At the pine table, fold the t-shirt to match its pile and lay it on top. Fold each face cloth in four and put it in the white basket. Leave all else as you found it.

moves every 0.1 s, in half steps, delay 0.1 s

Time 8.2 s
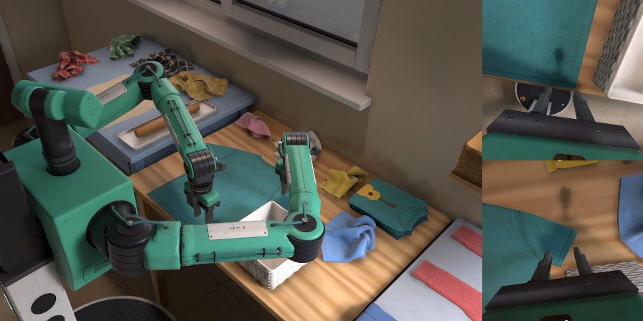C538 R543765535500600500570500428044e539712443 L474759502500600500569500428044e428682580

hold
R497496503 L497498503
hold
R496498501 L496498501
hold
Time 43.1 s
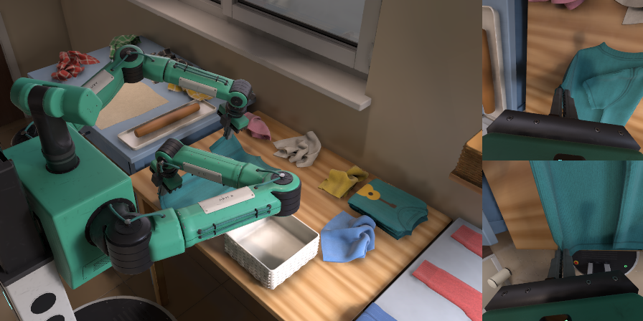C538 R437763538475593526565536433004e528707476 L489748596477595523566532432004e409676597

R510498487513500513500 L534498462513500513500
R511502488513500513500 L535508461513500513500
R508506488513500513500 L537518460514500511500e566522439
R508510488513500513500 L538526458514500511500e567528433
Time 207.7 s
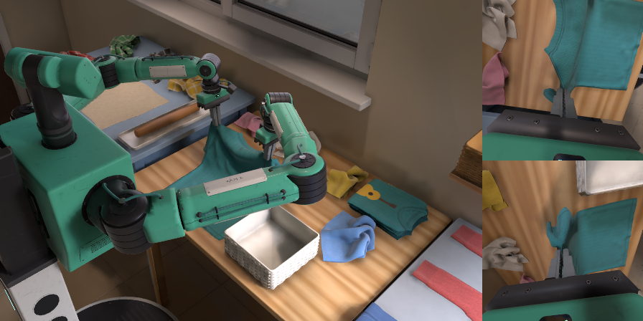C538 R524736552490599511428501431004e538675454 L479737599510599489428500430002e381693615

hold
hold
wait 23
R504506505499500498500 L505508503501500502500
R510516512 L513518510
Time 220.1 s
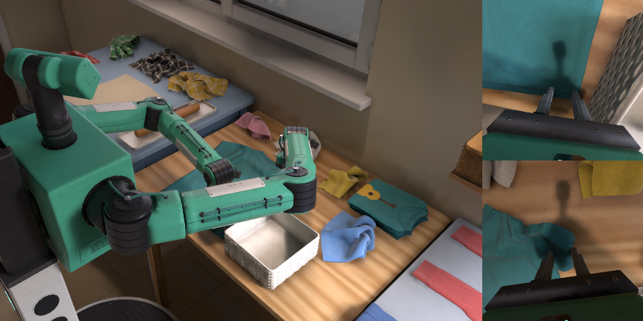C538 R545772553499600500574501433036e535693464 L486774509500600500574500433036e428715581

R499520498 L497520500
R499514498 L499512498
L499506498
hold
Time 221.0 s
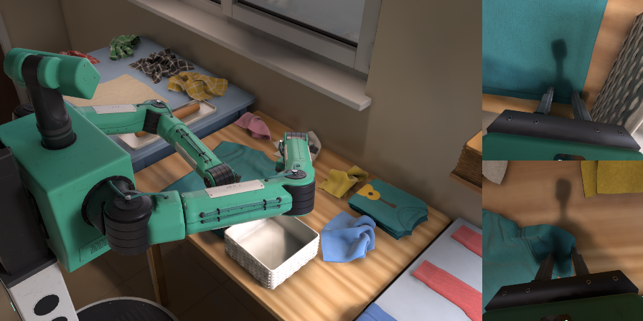C538 R545776553499600500574501433027e535696464 L486778509500600500574500433033e427717581

R499502498499500498490 L497506500500500500490
R497502497500500500492 L497506500500500500490
R497502497500500500492 L497506500500500500492
L497506500500500500493
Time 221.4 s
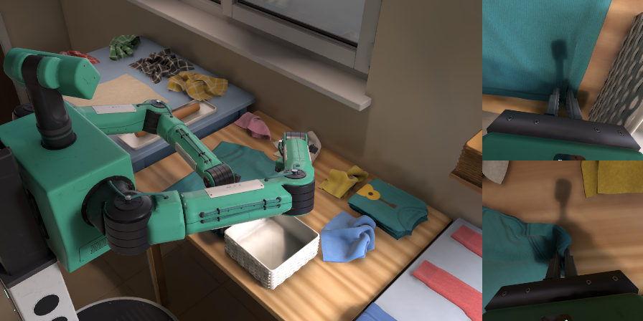C538 R545776553500600500574501433008e535695464 L486778509500600500574500433014e427717581

R499502498
hold
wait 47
R494492502499500498500 L494498502499500498500
R488480507497500497500 L491492505497500497500
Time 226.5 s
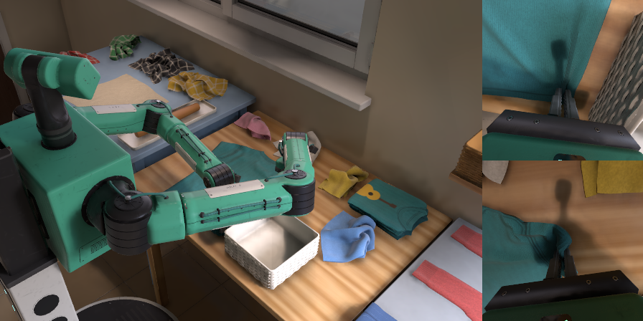C538 R545776553500600500574501433008e535695464 L486778509501600500574500433006e427717581

R480466514495500494495 L489482509492500493495
R477454519494500492500 L488472510491500492500
R474450521494500492500 L485470510491500489500
R472454523494500492500 L486472509491500489500
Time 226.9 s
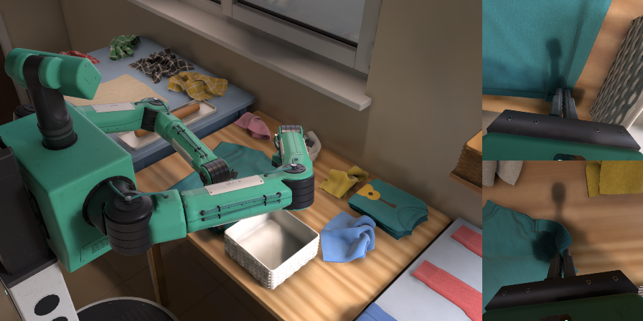C538 R542771556503600497574496433005e534692468 L484775511504600496574494433004e424717585

R472456523491500492500 L486474511491500489500
R470456524490500490500 L486476511488500489500
R469452525490500488500 L484476513487500487500
R467454526490500488500 L484478513489500486500e458498534
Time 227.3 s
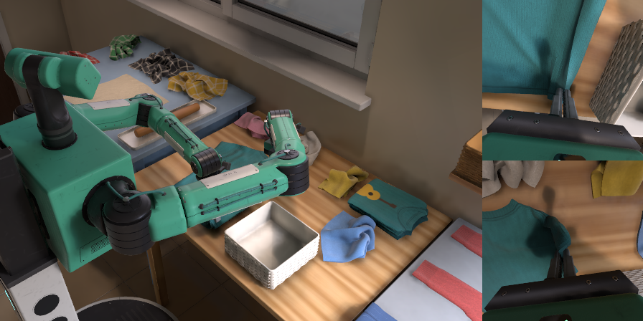C538 R536761561509599491574488434005e530686475 L482770513512599489573484434004e417717591

R466458528490500488500 L486480511487500484500
R466466528490500488500 L488484510486500486500
R464478529490500488500 L488490507487500487500
R463494530488500489500 L489496506490500488500
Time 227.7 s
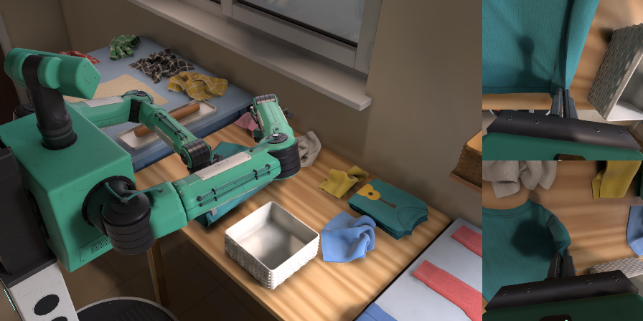C538 R530753567517597484572477435005e524681484 L479766516522595480571470436004e408717598

R463512530490500488500 L491504505490500488500
R463524530490500488500 L493508503491500489500
R463532530490500488500 L494512502491500489500
R466536528490500488500 L497514500490500490500
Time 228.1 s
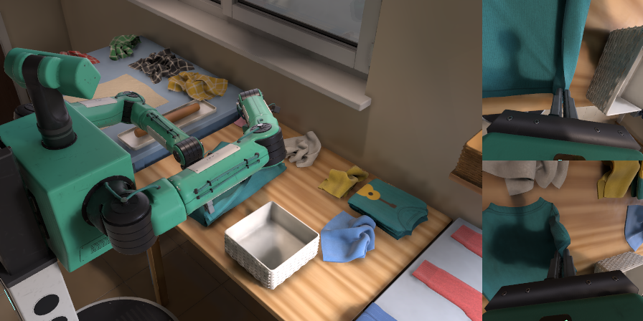C538 R522755573525594477569466437005e515682496 L477766517530592474568460439004e400721601

R470540524491498489500 L497516500491500492500
R472540520492498491500 L499518498494500492500
R477542516492500491500 L500520497494500492500
R480546514495500491500 L502522496494500492500
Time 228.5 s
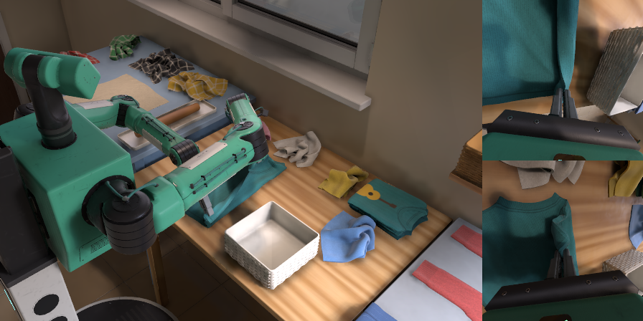C538 R516763579532590470567456440005e504688506 L477770517536588468565452441004e394725602

R485540510497500493500 L500518497495500494500
R491530505496500495500 L502514496
R496514501497500497500 L502506496499500498500
hold
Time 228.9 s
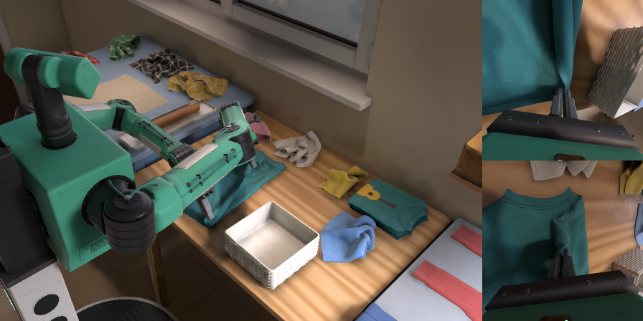C538 R513772582536587467564451441005e496695511 L477774517539585465563448443004e390729602

R500498497
hold
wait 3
R501498494 L502500496
hold
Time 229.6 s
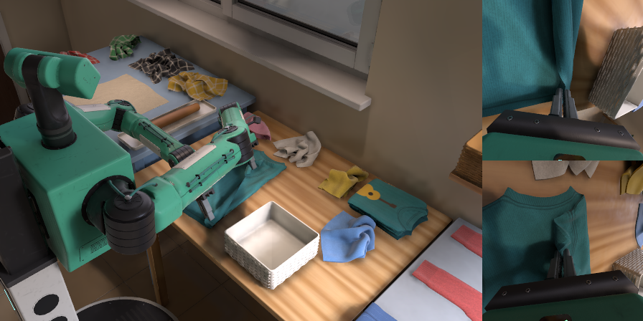C538 R513772582537587466564450442005e495696512 L477774517539585465563447443004e390729602

hold
R500498497
hold
R500496497503500503535 L499496498501500502536
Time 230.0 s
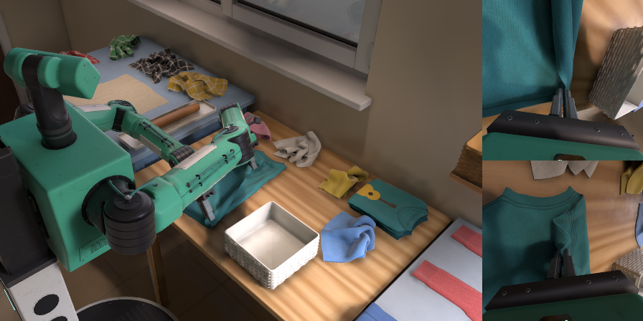C538 R513772582537587466564450442005e496696512 L478774517539585465563447443004e390730601

R497494497505500506500 L499492498505500506500
R500490497510500510500 L500490497513500513500
R502486496514500514500 L500488497518500519500
R502486496518500519500 L500490497520500522500e561462486
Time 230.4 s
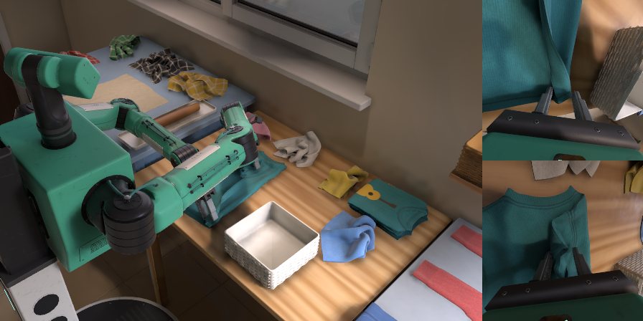C538 R513771582532590471567457439040e499695510 L477773517534589470566455440040e394727601

R499492496518500522500 L500492497520500522500e563462482
R503498495519500523500 L502496496522500524500
R509502492519500523500 L505500493522500524500
R511504491520500522500 L507504492520500522500
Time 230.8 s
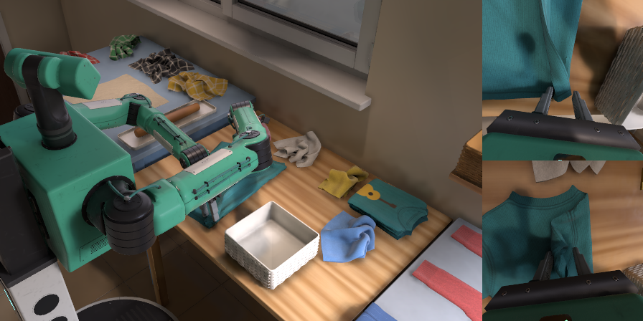C538 R514770581518597484572476435040e509693502 L478772517518597484572475435040e407720597

R508506491520500522500 L505506493520500522500
R502512496518500519500 L500510497518500519500
R495518504513500516500 L493516503514500514500
R487516513508500509500 L485516510508500509500
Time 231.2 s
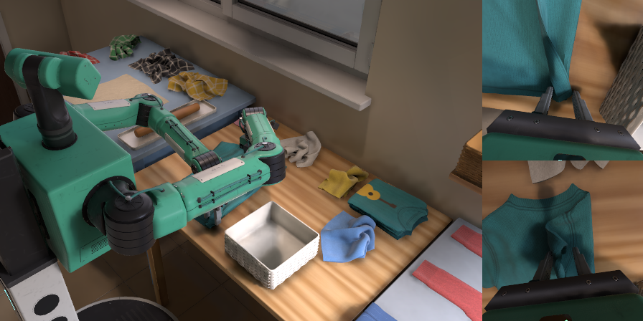C538 R515773580504600497574495433040e518695493 L479774516504600497574495433040e418716590

R483510517505502506500 L483508514504500505500
R478502520 L481502515503500503500
R475498523 L479500515
R470498527 L477500519
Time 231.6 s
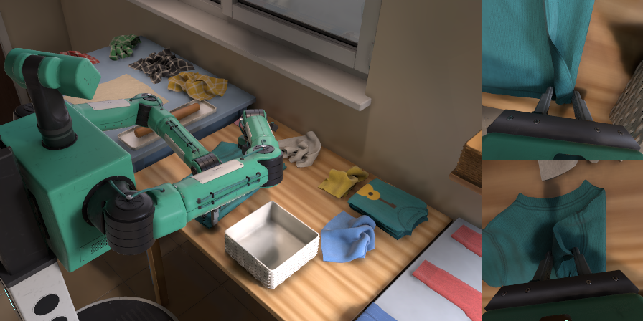C538 R512775584499600500574500433040e517698493 L476776519500600500574500433040e418716590

R467500529 L475500520
R464498532 L475500520e475496520
R466498531 L475500520e475494520
R469498528 L475498520e475494520
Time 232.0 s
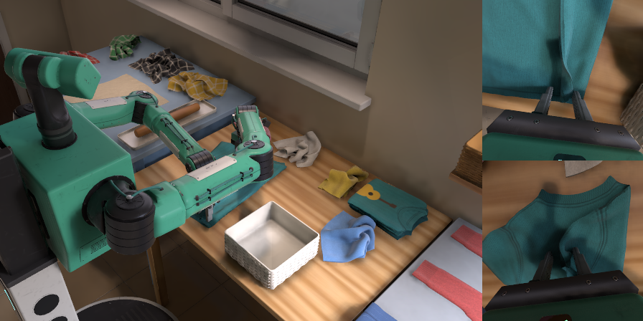C538 R505775591499600500574500433040e510699500 L471776523500600500574500433040e413716594

R472500526 L478498518
R478498520 L481498515
R483496514 L483498514
R489486506 L486486511
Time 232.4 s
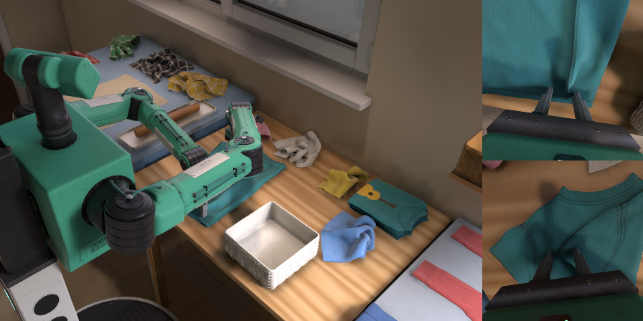C538 R500775597500600500574500433040e504700505 L466776527500600500574500433040e408715598

R491466502 L489466509
R492448496 L492450506
R491440492 L489444506
R493442488 L487446513
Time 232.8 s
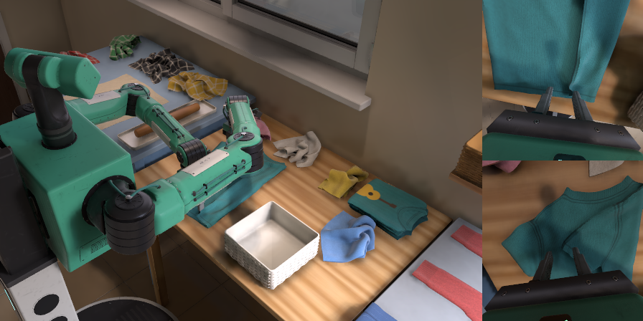C538 R498768597500600500574500433040e504697506 L464769529500600500574500433040e406712601

R495450484 L484452521
R497456477 L478460530
R499456470 L474462541e459470528
R503456462 L469464551e447468533
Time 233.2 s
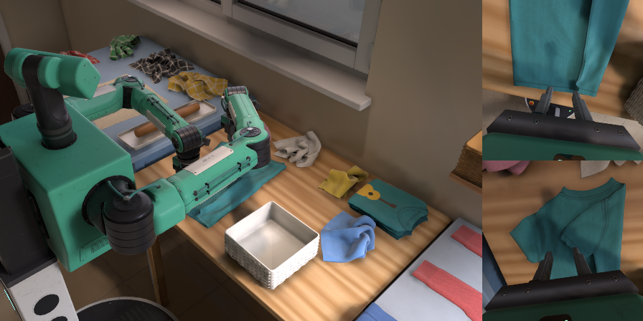C538 R497758594500600500574500433040e508690503 L460760535500600500575500433040e402707605

R503460453 L467466561
R507462448e537470460 L461468570
R510464443 L458470578
R512466436 L454474589
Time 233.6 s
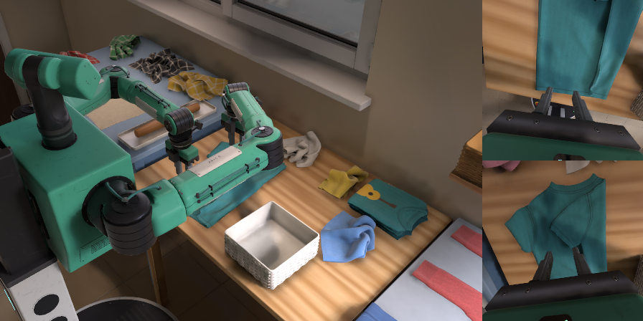C538 R498750584500600500574500433040e516684495 L453753549500600500575500433040e389701612

R513470430 L452478596
R513474433 L454482589500500500500e403480517
R511482444 L461488573e421482510
R508488462 L475494546
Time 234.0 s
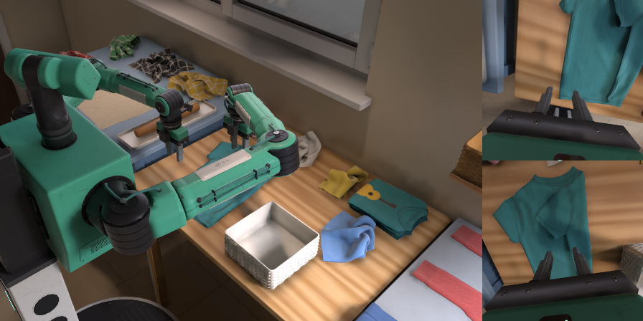C538 R501744571500600501574500433040e525679483 L444749568500600500574499433040e367697617

L489498522
R501498494
L500498497
hold
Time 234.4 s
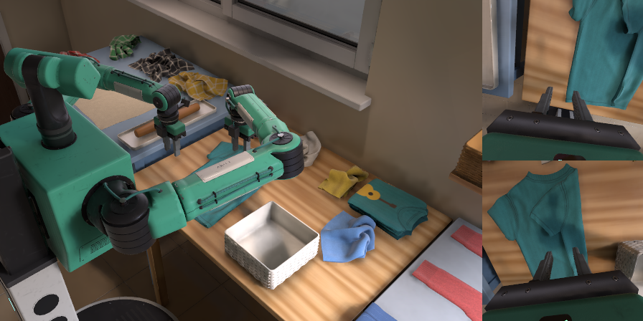C538 R501743568500600500574500433040e528678479 L441748573500600500574500433040e360696618

hold
R485498481500498500490 L501498514500500500490
R465498464 L504498533
R443500443 L507498553
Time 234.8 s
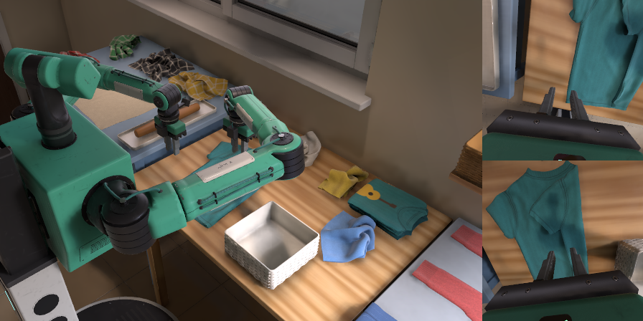C538 R499743566500600500574500433030e528678478 L442748575500600500575500433030e360695618

R430502430 L509500565
R427506426 L514502571502498499500
R430508430 L519502567
R437510435498498501500 L525504562500498500500
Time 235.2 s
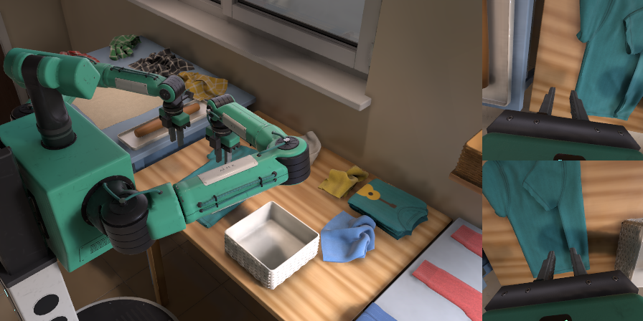C538 R485744552500600500574500433030e531677473 L444749589500600500575500434030e356695618

R441512440 L528504560
R449512446 L533504553e523498500
R452514451 L538506549502498499500e533496499
R453516461500498500500 L544510544
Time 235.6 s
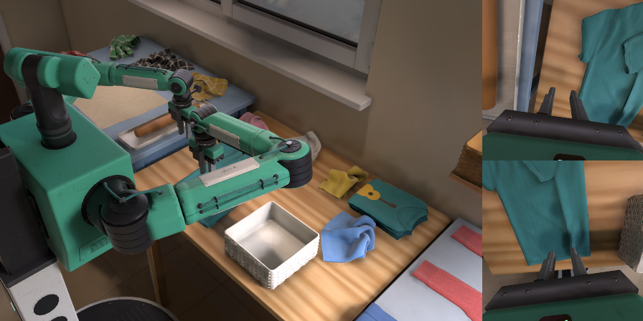C538 R474747541500600500575500434030e532678471 L450750601500600499575500434030e358695618

R449522472 L547514542
R442526488 L550520539
R430532500e473518553 L550528537
R423538516e462524567 L552536532
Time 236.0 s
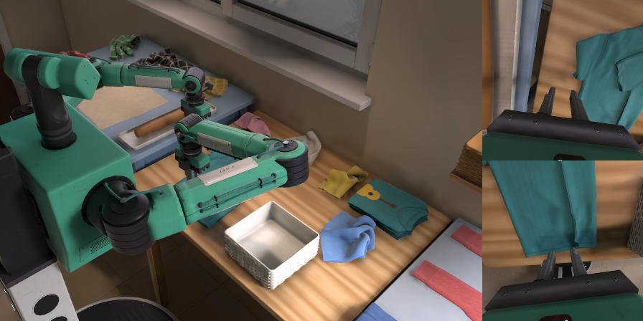C538 R462753536500600500576500435030e530680474 L460755610500600500576500435030e366696617

R419544527e452530575 L556542531
R415550538 L563550526
R417548544501500502500 L565546522
R431542538 L554540516
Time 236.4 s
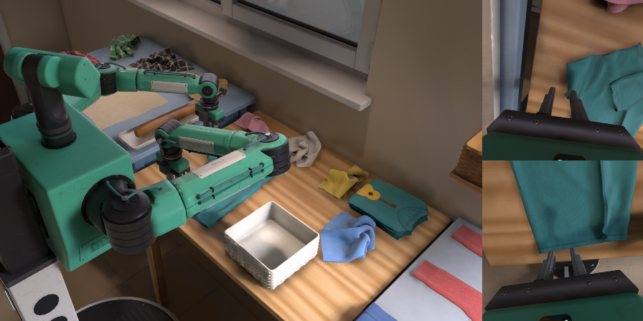C538 R445762544500600499576499434030e520686490 L472764617500600500576500435030e378700615

R451530529 L540530508
R474514516 L523514502
hold
hold
